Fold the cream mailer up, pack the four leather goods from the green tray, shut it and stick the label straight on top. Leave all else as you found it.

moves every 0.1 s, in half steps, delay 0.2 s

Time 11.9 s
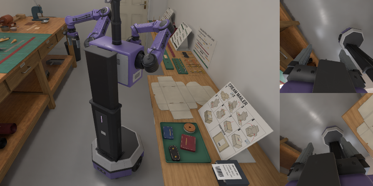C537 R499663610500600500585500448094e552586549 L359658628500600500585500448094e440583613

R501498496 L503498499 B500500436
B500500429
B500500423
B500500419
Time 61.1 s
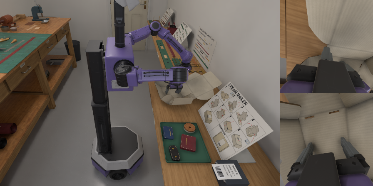C537 R579713536495594534599500514094e560619449 L608695566516599502514499401000e536602603

L439510489e482478516
L443516489e486484513
L451520490e489488507
L460524493e494492503
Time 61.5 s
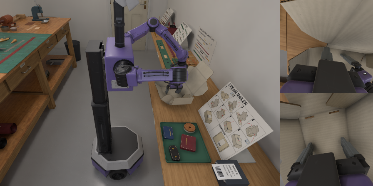C537 R579713536495594534599500514094e560619449 L600692564515599502514499401000e532596606

L472524497e496496502
L484520498e500500502
hold
L500514502
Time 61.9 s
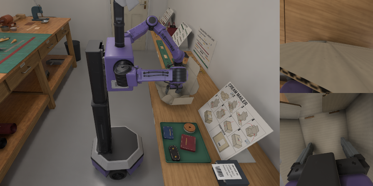C537 R579713536495594534599500514094e560619449 L591694562514599501514499401000e530593607

hold
hold
hold
R499482488492500499500
R499438474484500498497e491442491
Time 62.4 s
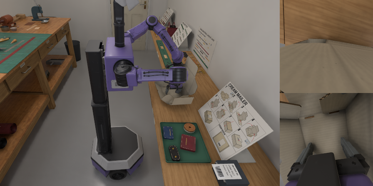C537 R579713536495594534599500514094e560619449 L590694562514599501514499401000e530593607

R500396464478500497500e484416484
R501368458476500495500e478406479
R492376443474500497500
R483392424472500497497
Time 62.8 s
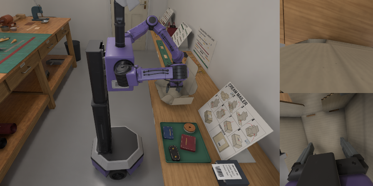C537 R579706533496596528599500514091e559613448 L590694562514599501514499401000e530593607

R469424400470500497500
R457452380470500497500
R444478373472500499500e458446431
R439498378476500499500
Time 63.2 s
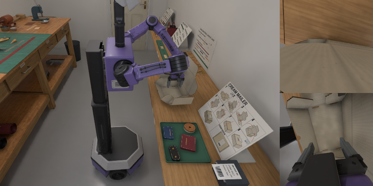C537 R577689525498599516599499514088e554598442 L590694562514599501514499401000e530593607

R448540408
R464574442490500501500
R487574474
R509548493e517524508
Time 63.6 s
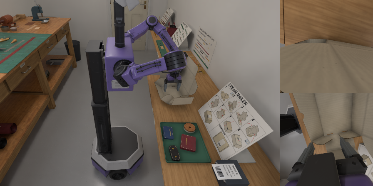C537 R567686503501600502599499514088e548591432 L590694562514599501514499401000e530593607

R530516503
R543498507
R551494510
R557496513500500500497
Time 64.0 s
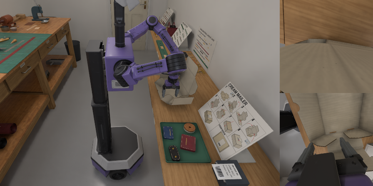C537 R566695500500600500599500514088e550594432 L590694562514599501514499401000e530593607

R559504513
R561510513
R559520511e514524518
R555524508e514528516
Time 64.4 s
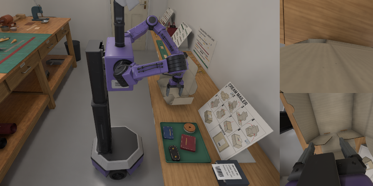C537 R574693502499600499599502514086e552596434 L590694562514599501514499401000e530593607

R540524507e511522511
Re507514507
hold
hold
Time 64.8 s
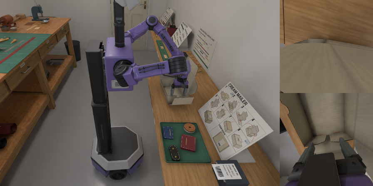C537 R582694504498600499599502514084e554599437 L590694562514599501514499401000e530593607

hold
R508516499500500498500
hold
hold
L504468502499500510500
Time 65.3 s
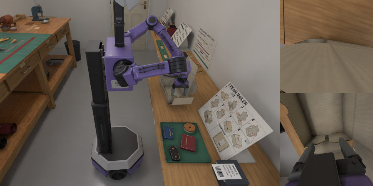C537 R583695504499600500599501514084e554600437 L590694562514599501514499401000e530593607

L501426506498500518500
L496392520497500524500e469472521
L482390538497500524500e458472535
L460422568e443480558
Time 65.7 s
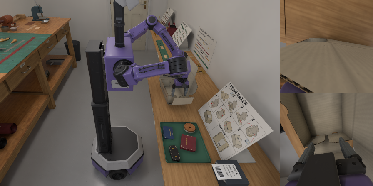C537 R584695504500600500599500514085e554599437 L590691563511599501514500401000e529592607

L445458596499500510500e427488576
L432486615e413498589
L430504621e409510590
L438530604e425524578
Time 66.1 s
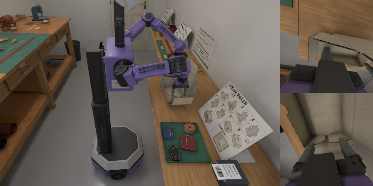C537 R584695504501600500599499514085e554599437 L584676571501600500514500401000e520588615

L451562579e451534559
L471598543e493540529
L486616513e525542507
L498594498
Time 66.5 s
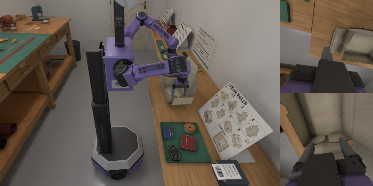C537 R584695504501600500599499514085e554599437 L574679588501600499514499401000e508591628

hold
hold
hold
hold
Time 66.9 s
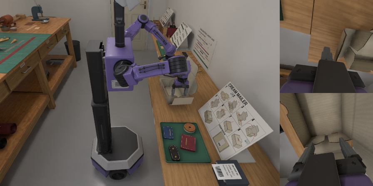C537 R584695504501600500599499514085e554599437 L572694590500600500514500401000e511597629

hold
L509496459
L515488421500500500510
L517476405500500500507e544474449
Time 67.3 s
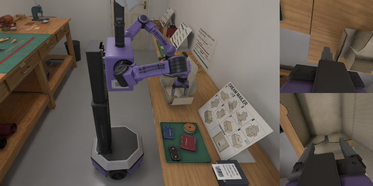C537 R584695504501600500599499514085e554599437 L572694590500600500514500401000e511597629

L514468417500500502520e531476457
L512466433e522480466
L511470439500500500530e520482466
L511482439500500500500
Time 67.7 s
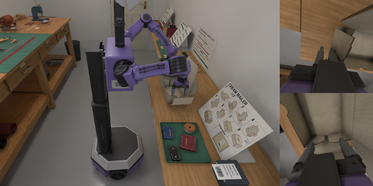C537 R584695504501600500599499514085e554599437 L574690577500600500514500401020e517593622

L511496437500500500517
L511510441
L510524447498500500505
L512540451
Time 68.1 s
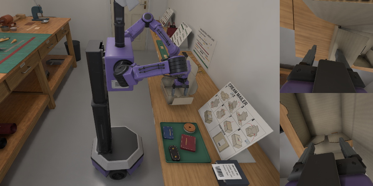C537 R584695504501600500599499514085e554599437 L575687567500600500514500401065e521590616

L511554453498500498504
L514558461501500490500e534518466
L517554472504500478497e524506469
L522552484506500464500
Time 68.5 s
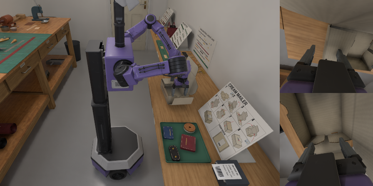C537 R584695504501600500599499514085e554599437 L576692560501600500514500401074e527591610

L525550493507500457495
L526546503505500452500
L523540511505502454486e509480453
L514532516502502466500e505490472
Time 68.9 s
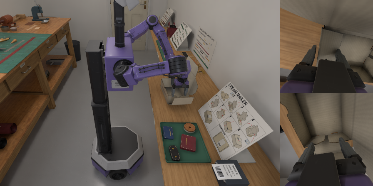C537 R584695504501600500599499514085e554599437 L579701556519598504515501401066e530591604

L506526521500502480482e503502492
L501520522501500492500e501506506
L500518520500500498490e501508510
L500516518502500500481
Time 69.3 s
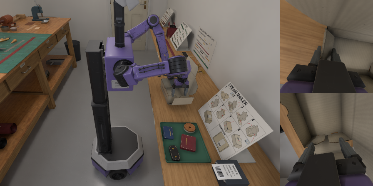C537 R584694504501600500599499514085e554599437 L581706559537593504514499401035e531589598

L500516514502500502490
L503514508502500502490
L503514506502500502491
L504510504502500500492
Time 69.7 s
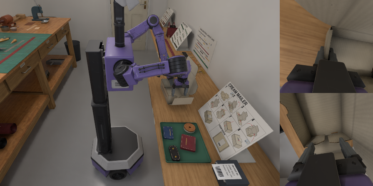C537 R584695504501600500599499514085e554599437 L581708561538593504514499401019e531590600

L504510504502500500492
hold
hold
hold
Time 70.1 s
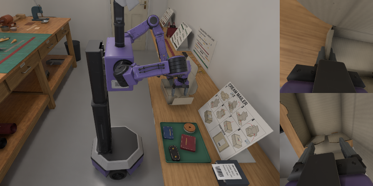C537 R584695504501600500599499514085e554599437 L581708561538592505514499401014e531590600

hold
hold
hold
L504518500500500502508
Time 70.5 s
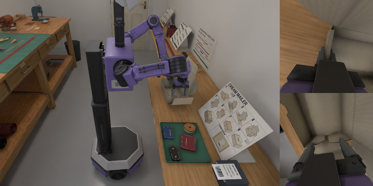C537 R584695504501600500599499514085e554599437 L581708561538592505514500401013e531590600

L504528500
L504536500
L504536500
L504536500
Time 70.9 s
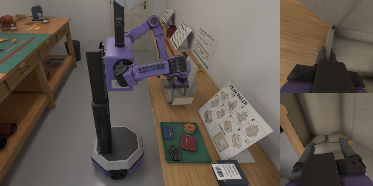C537 R584695504501600500599499514085e554599437 L581709561537593505514499401015e532591600

L504538500
L504536500
L506532501500502496510
L506530503506502497505
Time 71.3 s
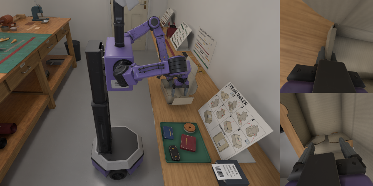C537 R584695504501600500599499514085e554600437 L580712561535593505515500401014e533592598

L505528507513500495500
hold
L507526507
L508518503503500492500
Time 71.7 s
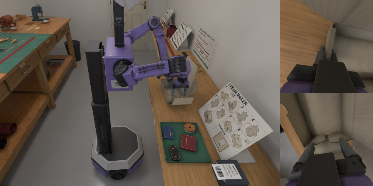C537 R584695504501600500599499514085e554600437 L580712561534594506514501401019e534592597

L508510501499500492500
L508508501
R502516498
L508510503503498494500
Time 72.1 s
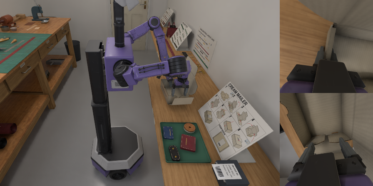C537 R584695504500600500599500514084e554600437 L580712561534594506513501401019e534592597

hold
hold
hold
R502476498500506502500
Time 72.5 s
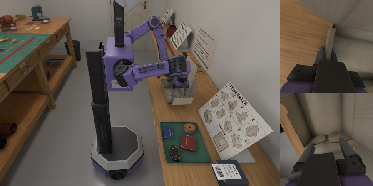C537 R584695504500600500599500514084e554600437 L580711561535593506513501401019e533592598

R502438498500516502492
R502414498500528500500e475450491
R502414498500538500492e473448493 L506512503
R503432494500544500500e475456493
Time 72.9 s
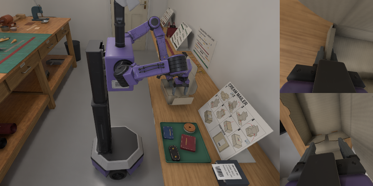C537 R584690504500600500600500510076e553598437 L580711561535593506513501401019e533592598

R506446487500548500490e475460493
R507460471500550500500e476468483
R509472453500550502488e475474473
R511486435500550502500e474482461
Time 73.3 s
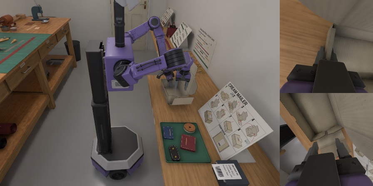C537 R584679503500600500599500489060e548590435 L580711561536593506514501401019e533592598

R513496423500548502489e473486455
R514500417498548500500e471490450
R516500415498548500489
R516502415498548500500
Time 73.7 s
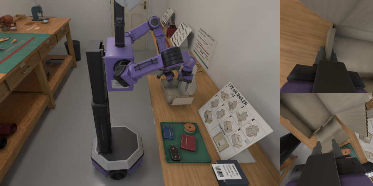C537 R585675492500600500591500459037e544586429 L580711561536593506514501401019e533592598

R515504419500550500492
R512512431500548500500
R510520447500548502495
R508532467500548502500e498502496
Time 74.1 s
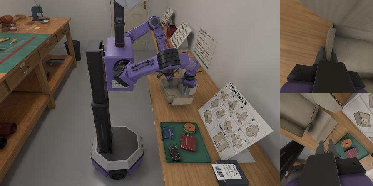C537 R587675479501600500577499436018e539585422 L580711561536593506513501401019e533592598

R506540485500550500496e507502509
R504548496498550500500e514502518
R502552504498550500500
R501554506500548500500
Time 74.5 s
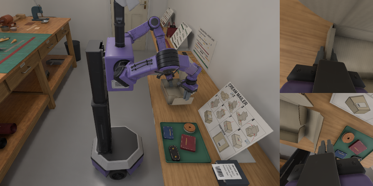C537 R588680473500600500557500418008e538584420 L580711561536593506513501401019e533592598

R501554506500548500492
R501554506500548500500
R501550506500546500500
R502538504500534500500
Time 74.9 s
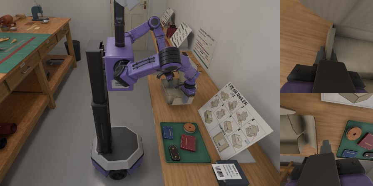C537 R588688474500600499532499405000e541585424 L580711561536593506514501401019e533592598

hold
hold
hold
hold
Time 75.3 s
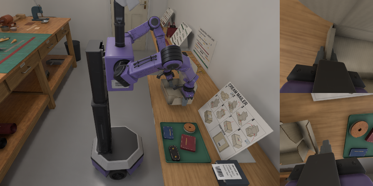C537 R588694475500600499515499401000e543585429 L580711561536593506514501401019e533592598

hold
hold
R506502503
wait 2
R504504500
hold
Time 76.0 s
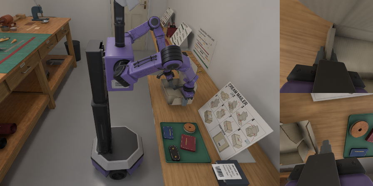C537 R588694475500600499514499401000e543585429 L580711561536593506513501401019e533592598

hold
R497494540e506500521
R493486576500500500510e511494544
R490476589500500500507
